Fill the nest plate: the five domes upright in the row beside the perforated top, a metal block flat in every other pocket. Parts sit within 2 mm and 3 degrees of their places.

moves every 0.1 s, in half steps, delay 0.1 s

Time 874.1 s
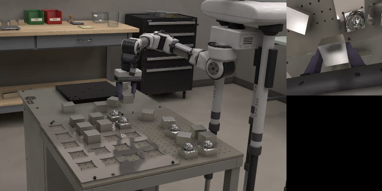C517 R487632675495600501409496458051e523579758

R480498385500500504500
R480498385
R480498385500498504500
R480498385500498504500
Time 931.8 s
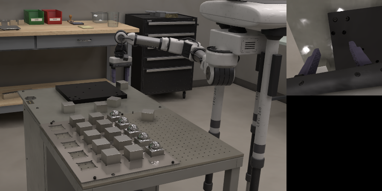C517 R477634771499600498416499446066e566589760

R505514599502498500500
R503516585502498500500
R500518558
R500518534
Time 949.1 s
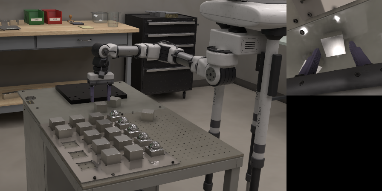C517 R458642695500600499406499465066e533591745

R502538500
R500524500500502500475
R500512500
R500508498
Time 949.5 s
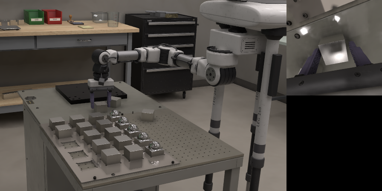C517 R458648695500600499406499466066e533594745

hold
R500502500
hold
hold
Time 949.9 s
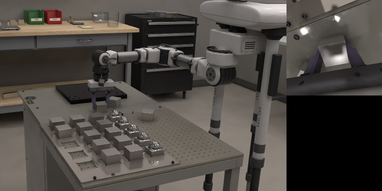C517 R458648695500600499406499466051e533594745

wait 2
R498480496
R497458488
R492438465502498502500
R488432440502496502500
R481440413502496504500
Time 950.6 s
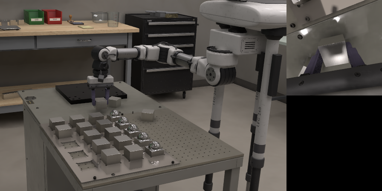C517 R457638688499600500407499464051e530589742

R479456397
R478472387502496504500
R478482385
R478490383502496504500
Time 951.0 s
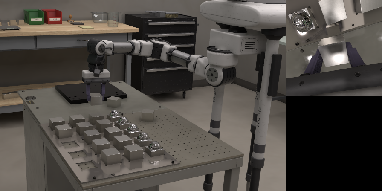C517 R452631665496600501407497462051e518584728

R478496383502496504500
R476498383502496504500
R476498383
R478498383500496504500e456504405
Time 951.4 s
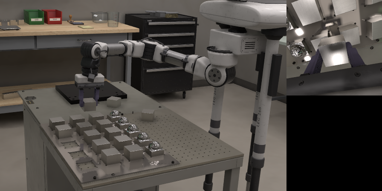C517 R448631641494600501408495460051e507582710

R478500383502496504500
R478504383502496504500
R478508383502496504500
R478518385502496504500
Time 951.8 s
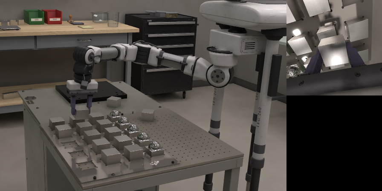C517 R444631620492600502409494458051e500583688

R479526391502496504500
R483536412
R489542436500498504500
R491538467
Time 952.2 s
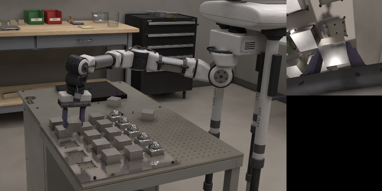C517 R440637599490599503410492456051e498587669

R496528485
R498512498
hold
hold
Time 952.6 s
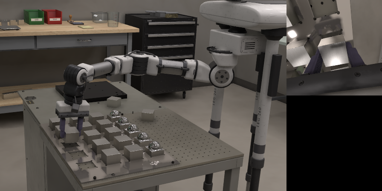C517 R439642596489599502411491456051e498589668

hold
R500510500
R498520498498500502500
R500520498
R502512498
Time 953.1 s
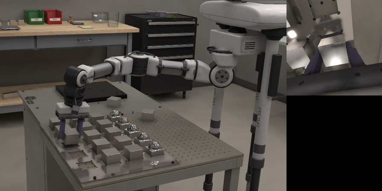C517 R439645596488599502411490456051e498590668

R506506497
R508504497500500496500
R504506498495500487500
R502510500492500479515
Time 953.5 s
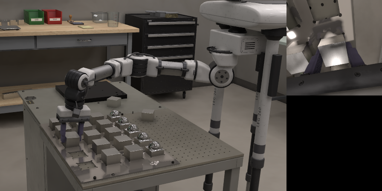C517 R440647596491600500410493456051e498591668

hold
R502504500499498492500
hold
hold
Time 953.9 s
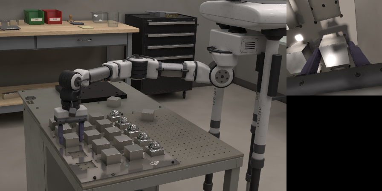C517 R440648595499600498410498456066e498593666

hold
R500478500
R500454502
R503428512500498500500
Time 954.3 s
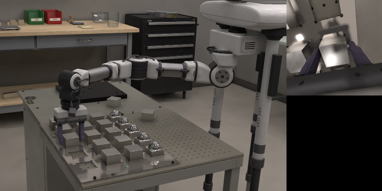C517 R440643596499600498410498456066e498591666

R507422529500494500500
R515438562500488502500
R522466593500484500500
R528488612500482500500
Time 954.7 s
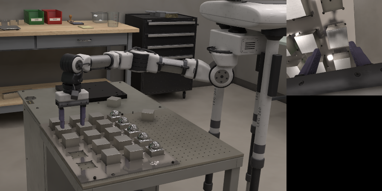C517 R443631607498600498414498449066e499585679

R530496616500480500500
R532500616500480500500
R532500616500482498500
R532502616500482498500e539514607
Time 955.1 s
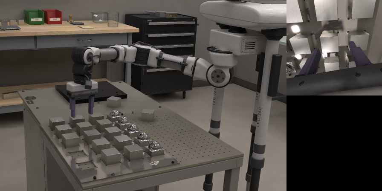C517 R449631631498600498422497438066e504584703

R530502616500480498500
R530502616500480500500
R532500616500482500500
R532500616500482500500
